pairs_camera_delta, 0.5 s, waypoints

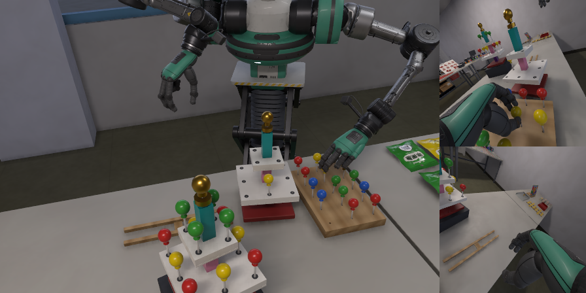R -101 -119 957, 10 86 49, -84 34 -42, 45, tips 15 17 125, 23 77 125, 7 77 125, -10 41 66, -22 39 59. L 329 57 1069, -35 75 56, 66 -22 71, 19, tips 15 -30 124, 24 -66 125, 6 -63 125, -10 -40 65, -22 -39 59. Base. Camera 754, -6 -83 -56

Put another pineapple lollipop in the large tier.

R: position x=+0 y=+0 z=+0 grip=-1 thumb thumb_x=+0 thumb_y=+0 thumb_z=+0 index index_x=+0 index_y=+0 index_z=+0 middle middle_x=+0 middle_y=+0 middle_z=+0 ring ring_x=+0 ring_y=+0 ring_z=+0 little little_x=+0 little_y=+0 little_z=+0 | L: position x=-7 y=-56 z=-37 rotation rx=-0.1 ry=+0.0 rz=+0.0 grip=-16 thumb thumb_x=+1 thumb_y=-13 thumb_z=-3 index index_x=-1 index_y=+7 index_z=-2 middle middle_x=+0 middle_y=+7 middle_z=-3 ring ring_x=+0 ring_y=+0 ring_z=-6 little little_x=+1 little_y=-1 little_z=-5 | base forward=+0 left=+0 turn_left=+0.0
